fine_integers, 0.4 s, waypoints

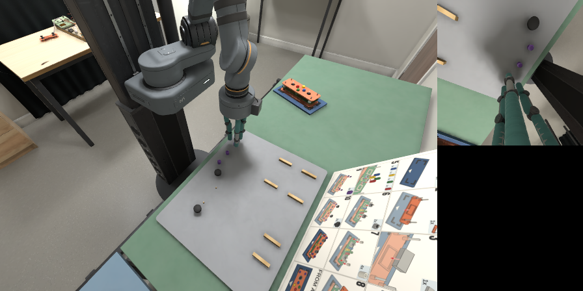R 355 14 44, 0 0 -100, -31 -95 0, 27. Base. Camera 605 -362 572, -41 47 -78, 79 61 -5
35532,1380,4397,31020,-4878,-9,2723,0,0,0

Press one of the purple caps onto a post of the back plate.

35385,1353,2254,30990,-5034,100,2721,-1,66,0
